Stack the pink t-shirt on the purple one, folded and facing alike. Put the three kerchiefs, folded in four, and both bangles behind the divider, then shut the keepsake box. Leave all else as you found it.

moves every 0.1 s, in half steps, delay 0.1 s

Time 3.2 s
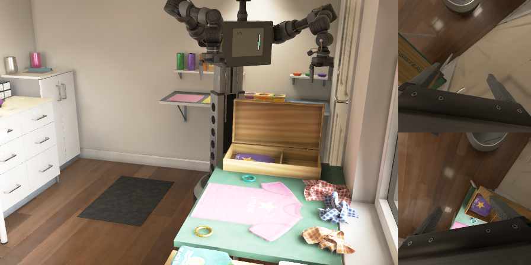C518 R518592746500600500592500539110e471503782 L664600776500600500592500539110e680515834

hold
B500500498
B500500492
B500500482
B500500472
R496500502 B500500464
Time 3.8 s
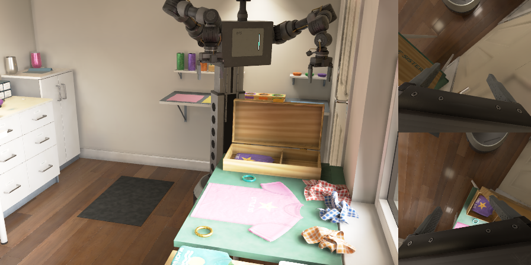C518 R512592749500600500594500535110e466503786 L659600772500600500594500535110e677515828

R494500501 L494498499 B500500456
B500500448
L498500500 B500500442
B500500435
R498500502 L498500500 B500500430
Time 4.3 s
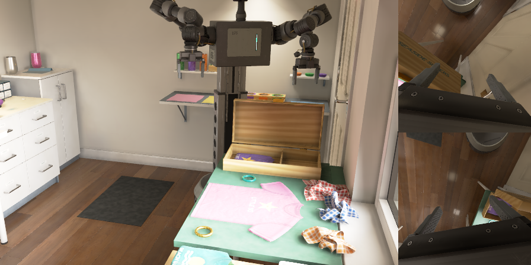C518 R484592761500600500599500516110e446503807 L632600756500600500599500516110e662515808

B500500424
R498500502 B500500420
L498498502 B500500416
B500500414
B500500413
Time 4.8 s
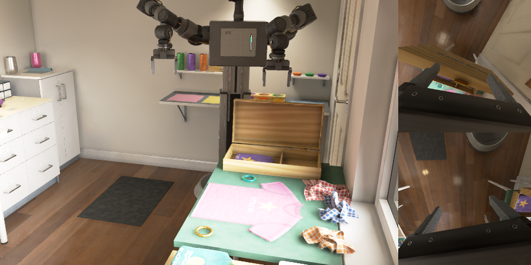C518 R451592786500600500600500491110e429503836 L593600743500600500600500490110e639515788

B500500413
B500500414
B500500416
B500500417
B500500421
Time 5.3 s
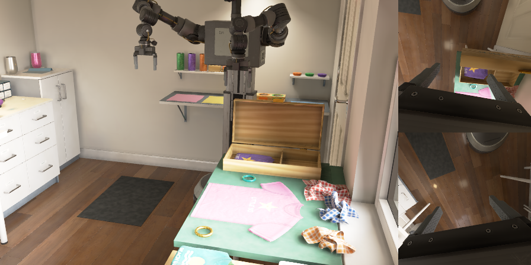C518 R422592826500600500592500461110e416503880 L544600741500600500592500461110e601515770

B500500425
B500500431
B500500437
B500500444
L504500498 B500500451
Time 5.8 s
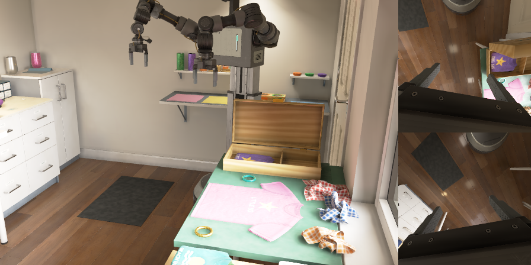C518 R408592866500600500578500437110e417503925 L503600752500600500578500437110e561515765

B500500459
R502500496 B500500466
L502500498 B500500475
B500500484
R500498496 L504500496
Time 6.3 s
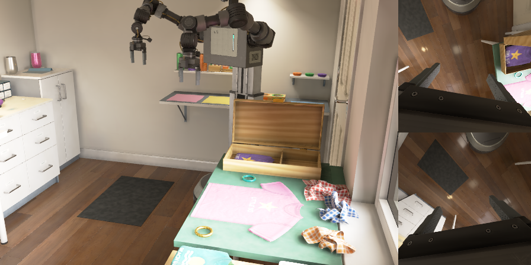C518 R406592883500600500571500429110e421503939 L488600759500600500571500429110e548515765

B502500499
B506500501
B511500501
B516500500
B521500500
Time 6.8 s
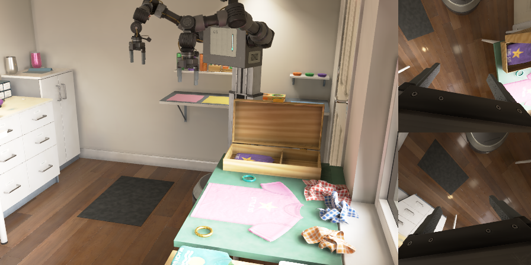C518 R404591881500600500570500429110e420503939 L486600757500600500570500429110e546515764

B526500500
B530500500
B534500499
B538500499
B542500499
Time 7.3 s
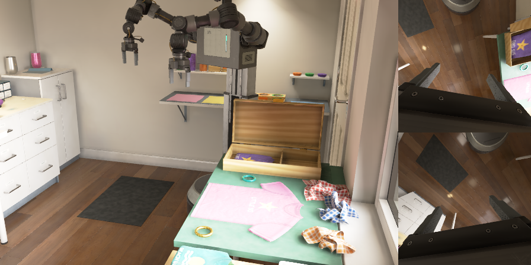C518 R393592871500600500570500429110e410503929 L475600747500600500570500429110e536515754

B546500500
B550500499
B554500499
L498502498 B556500499
B560500500
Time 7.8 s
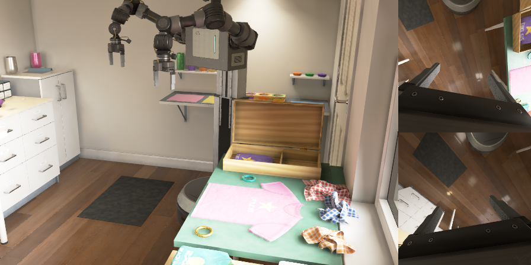C518 R373592851500600500570500429110e389503908 L454600727500600500570500429110e514515733

B564500499
B566500499
B568500499
B570500499
B571500499
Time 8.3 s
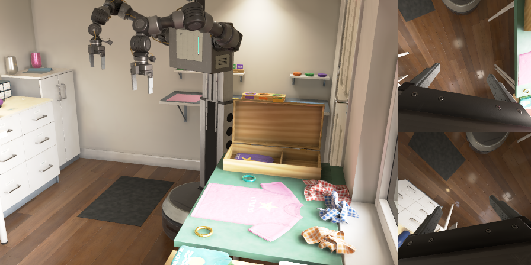C518 R351592830500600500570500429110e369503889 L432600706500600500570500428110e494515714

B573500499
B575500499
B576500499
B578500499
B577500499
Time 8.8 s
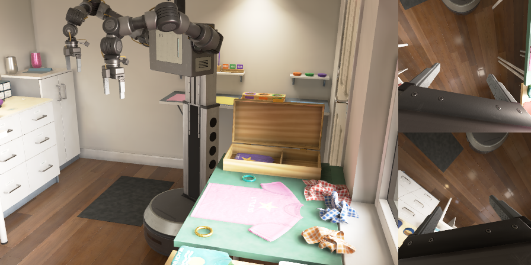C518 R320592801500600500570500428110e337503858 L401600676500600500570500428110e461515682

B578500498
B577500498
B576500499
B575500499
B576500499
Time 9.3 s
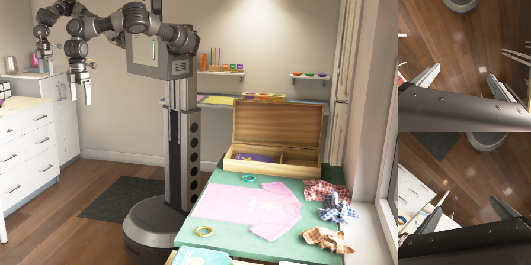C518 R295592777500600500569500428110e314503836 L375600652500600500569500428110e437515660

B574500499
B573500499
B570500499
B568500499
B566500499
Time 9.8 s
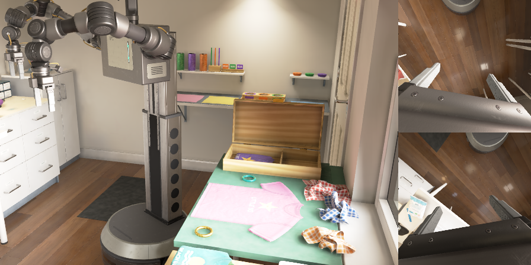C518 R265592749500600500569500428110e282503805 L344600623500600500569500428110e404515629

B563500499
B560500499
B556500499
B553500499
B549500499
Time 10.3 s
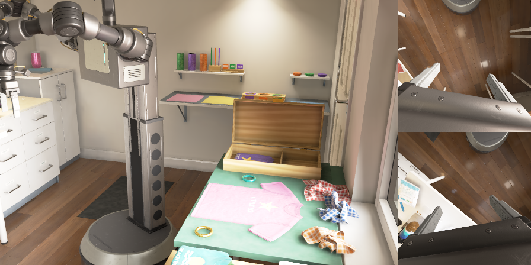C518 R245592730500600500569500428110e264503788 L324600604500600500569500427110e386515611

B546500499
B542500500
B538500500
B533500500
B529500499
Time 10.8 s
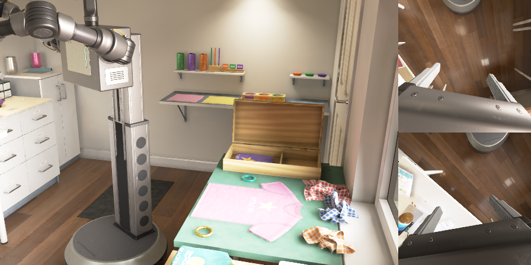C518 R228592715500600500569500427110e247503773 L307600589500600500569500427110e369515595

B525500499
B521500500
B515500500
B511500500
hold
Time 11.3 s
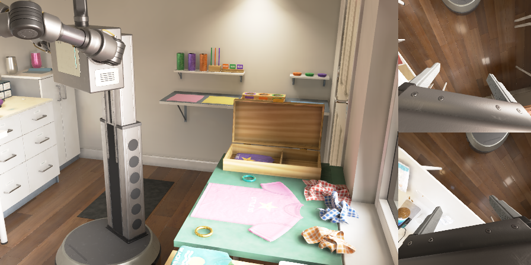C518 R220592707500600500569500427110e238503764 L299600581500600500569500427110e360515587

B502500501
B501500505
B502500510
B502500516
B503500521
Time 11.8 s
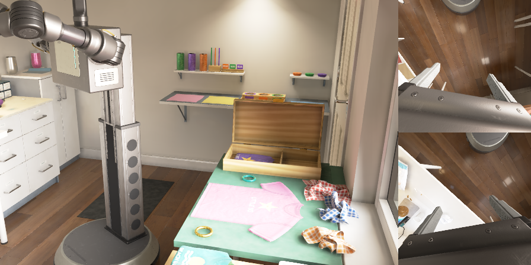C518 R220592705500600500570500428110e236503762 L301600580500600500570500428110e360515585

B505500527
L502500498 B506500532
R502500498 B506500537
L502500498 B507500542
B508500546
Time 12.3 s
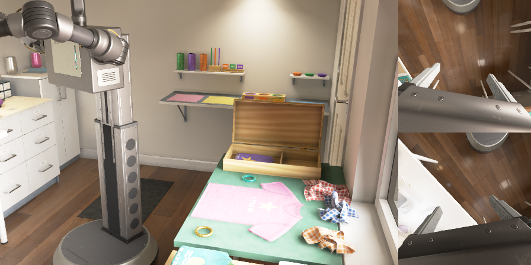C518 R220592685500600500577500437110e231503745 L314600570500600500577500436110e372515582

R500498498 B509500551
B509500556
B510500561
B511500565
L504500500 B512501569
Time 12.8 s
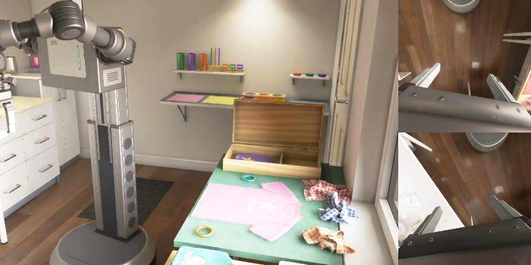C518 R227592651500600500588500453110e225503714 L342600557500600500588500453110e394515580

R502500498 B512501572
R502500498 B513501575
B513501578
B514501581
B514501583
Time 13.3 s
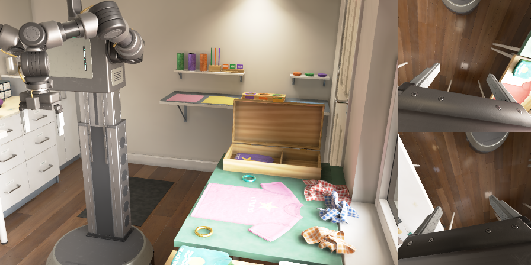C518 R246592608500600500598500478110e228503669 L382600548500600500598500478110e426515584

B515501586
B515501588
L504500500 B515501589
B515501590
R502498502 B516501591
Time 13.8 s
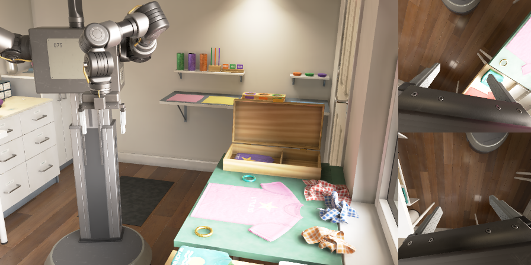C518 R281592567500600500600500509110e245503620 L429600551500600500600500509110e459515599

R502498502 L500498502 B516501592
B516501592
B515501592
B516501592
B515501591
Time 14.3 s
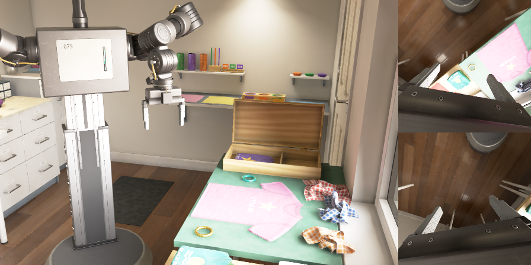C518 R330592537500600500591500540110e279503576 L475600570500600500592500540110e488515625

B515501589
B515502589
B515501585
B514501583
B514501579
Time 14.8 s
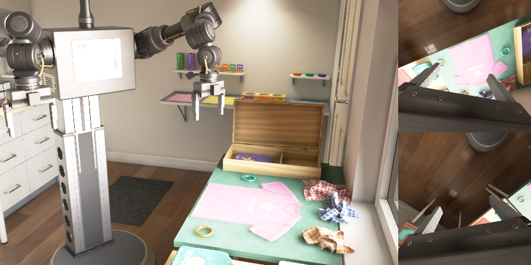C518 R384592526500600500574500567110e324503546 L512600602500600500575500567110e507515659

B514501579
B513501575
B512501571
B511501567
L498498500 B511501563
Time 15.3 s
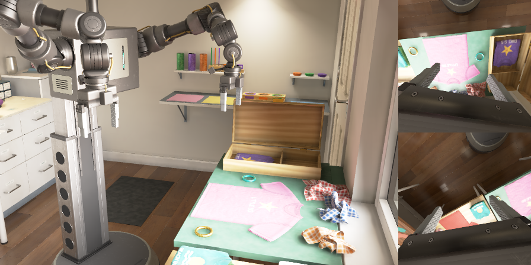C518 R431592529500600500554500584110e368503533 L534600637500600500554500584110e514515691

R496500500 B510501559
B510501554
B509501549
R498498500 B508501545
L498500498 B506501540
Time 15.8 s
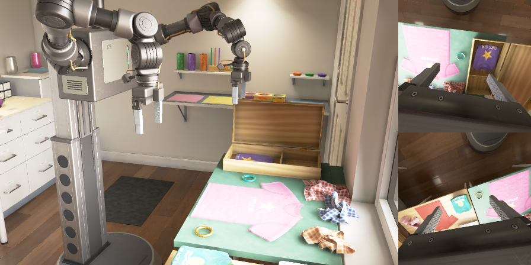C518 R464592540500600500536500593110e403503531 L544600666500600500536500593110e514515716

B506501535
B505501530
B504501524
B503501519
R498500498 B503501514
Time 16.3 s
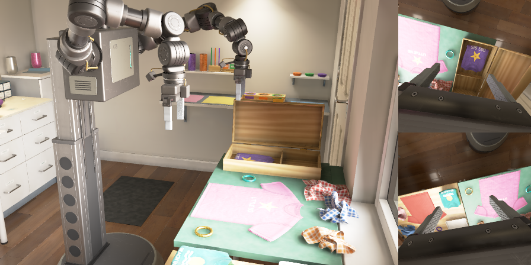C518 R482592549500600500525500597110e424503533 L546600682500600500525500597110e511515730

R496500498 L498498498 B501501508
hold
hold
hold
hold
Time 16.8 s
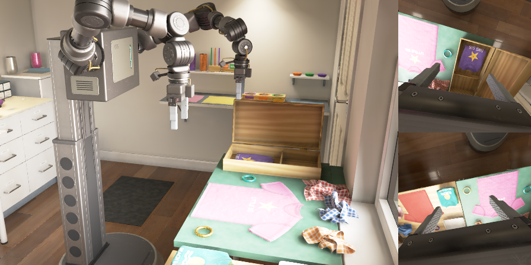C518 R484592550500600500523500597110e428503534 L546600685500600500523500597110e510515733

hold
B500500498
B500500490
B500500476
R496500498 L498498496 B500500461
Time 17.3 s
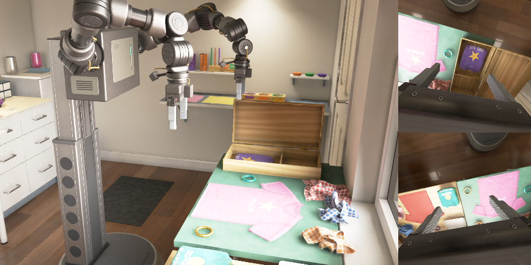C518 R482592549500600500525500597110e426503533 L547600683500600500525500597110e510515732

B500500447
R495502493 L497498494 B500500436
B500500428
L498500498 B500500425
R498498502 B501500424
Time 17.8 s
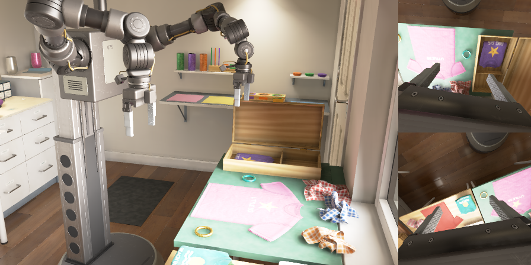C518 R448592530500600500547500588110e389503528 L543600644500600500547500588110e520515699

B501500427
B501500432
B500500441
R502498502 B500500452
L502498504 B500500466
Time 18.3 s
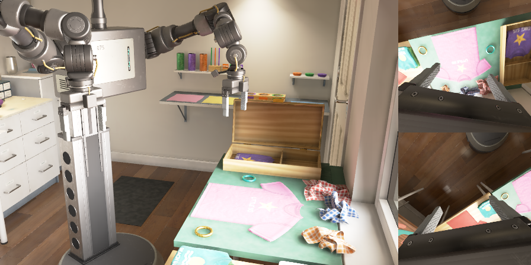C518 R415592520500600500565500576110e360503531 L533600611500600500565500576110e522515673

B501500482
R506500503 B503500495
R508500503 L505502505 B510500500
B521500500
B533500499
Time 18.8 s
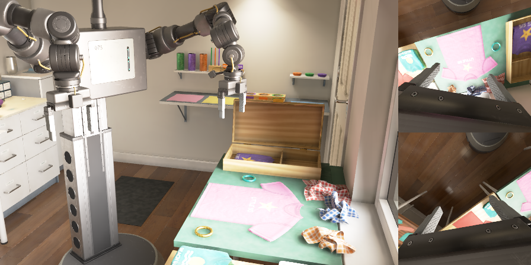C518 R411591518500600500568500573110e353503532 L532599605500600500568500573110e523515664

R505504493 B544500497
B552500497
B559500497
B564500498
B566500499
